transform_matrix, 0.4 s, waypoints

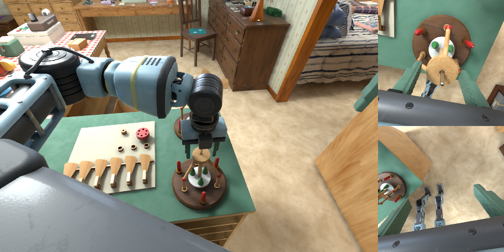R 491 -234 407, 0 0 -100, 0 -100 0, 110. L 422 113 188, 0 1 -100, 48 -88 0, 66. Base. Camera 124 30 616, 65 26 -71, 38 -93 0
right matrix: 1.000 0.000 0.004 0.491 0.000 -1.000 0.000 -0.234 0.004 0.000 -1.000 0.407; gripper: 0.110
left matrix: 0.878 0.478 0.005 0.422 0.478 -0.878 0.007 0.113 0.007 -0.004 -1.000 0.188; gripper: 0.066
base: 0.000 0.000 0.000

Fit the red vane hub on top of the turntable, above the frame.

right matrix: 1.000 0.000 0.004 0.490 0.000 -1.000 0.000 -0.234 0.004 0.000 -1.000 0.407
left matrix: 0.879 0.477 0.007 0.434 0.477 -0.879 0.006 0.145 0.010 -0.002 -1.000 0.242
